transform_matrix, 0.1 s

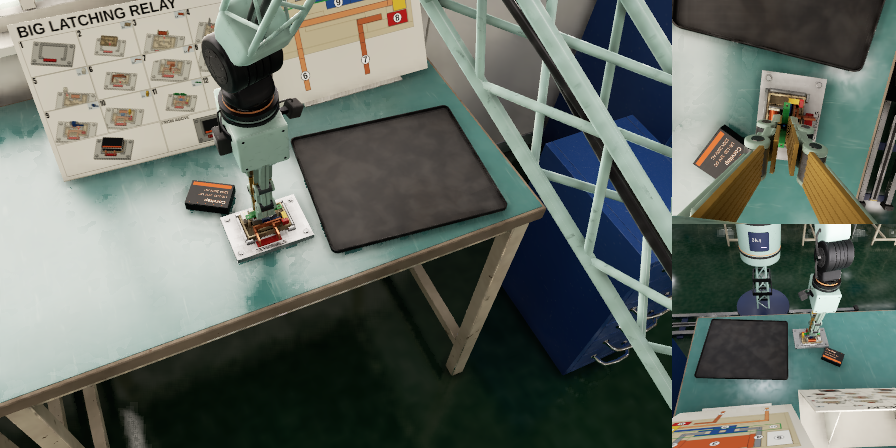R 831 227 69, 0 -1 -100, -100 -1 0, 9. Camera 134 393 975, 54 -24 -81, -38 -92 2
matrix: 0.015 -1.000 0.003 0.831 -1.000 -0.015 -0.011 0.227 0.011 -0.003 -1.000 0.069; gripper: 0.009

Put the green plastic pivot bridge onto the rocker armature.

matrix: 0.015 -1.000 0.004 0.831 -1.000 -0.015 -0.003 0.226 0.003 -0.004 -1.000 0.070; gripper: 0.007
